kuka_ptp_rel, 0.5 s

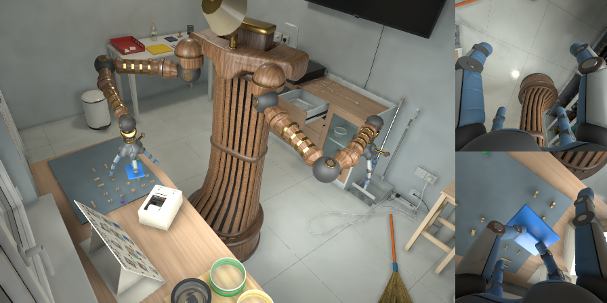R joints 59 94 -110 127 80 -72 10, 526 -250 138, 0 0 -100, 51 86 0, 35, tips 0 -27 179, 123 0 175, 0 28 179, -117 0 177. L joints 62 76 86 115 -79 -99 53, -152 714 211, 0 0 -100, 66 75 0, 195, tips 0 110 179, 110 0 179, 0 -110 179, -110 0 179. Torso joints 345. Base. Camera 1322 837 1279, -66 -42 -62, -58 82 6

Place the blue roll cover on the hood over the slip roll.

R: PTP_REL {A1 -13.09, A2 -3.07, A3 3.10, A4 -6.17, A5 0.67, A6 -3.29, A7 23.88}
R: GRIP(20.7)
L: PTP_REL {A1 0.07, A2 0.09, A3 -0.11, A4 0.05, A5 -0.11, A6 -0.09, A7 -0.11}
SET_torso({t1 -1.2})
